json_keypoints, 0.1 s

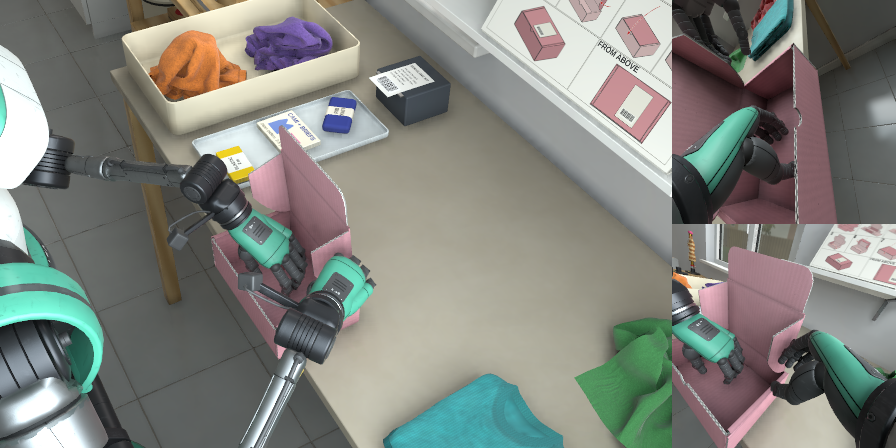R 493 -119 907, 17 51 -84, 85 35 38, 30, tips 15 24 125, 20 68 125, 4 70 125, -12 70 121, -27 71 109. L 464 24 799, 16 9 -98, -46 89 0, 45, tips 15 -17 124, 21 -79 126, 4 -76 125, -13 -77 122, -28 -79 109. Base. Camera 80 -850 1871, 36 61 -70, 87 -50 1
{"right": {"points": [472.4, -179.7, 1008.2, 471.5, -127.4, 897.3, 514.1, -109.9, 916.5], "thumb": [15.3, 24.0, 124.7], "index": [20.4, 68.2, 125.3], "middle": [4.3, 69.7, 125.3], "ring": [-12.2, 69.8, 121.2], "little": [-27.3, 71.4, 109.0]}, "left": {"points": [444.2, 13.2, 917.2, 449.0, 52.9, 799.5, 478.9, -4.9, 799.2], "thumb": [14.9, -17.4, 124.4], "index": [21.2, -78.6, 125.6], "middle": [3.9, -76.3, 125.4], "ring": [-12.9, -76.8, 121.6], "little": [-27.6, -78.8, 109.0]}, "base": [0.0, 0.0, 0.000]}

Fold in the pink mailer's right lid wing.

{"right": {"points": [469.0, -156.9, 1007.7, 475.7, -102.4, 898.0, 521.6, -92.4, 917.6], "thumb": [15.4, 23.9, 124.7], "index": [22.4, 69.2, 125.3], "middle": [4.5, 69.5, 125.2], "little": [-27.4, 71.6, 109.0]}, "left": {"points": [446.2, 12.0, 906.6, 447.4, 57.5, 789.8, 481.0, -6.9, 787.7], "thumb": [14.7, -17.5, 124.9], "index": [22.9, -94.2, 125.6], "middle": [3.8, -76.0, 125.5], "ring": [-12.8, -76.4, 121.6], "little": [-27.6, -79.0, 109.0]}, "base": [-0.1, 0.0, 0.000]}
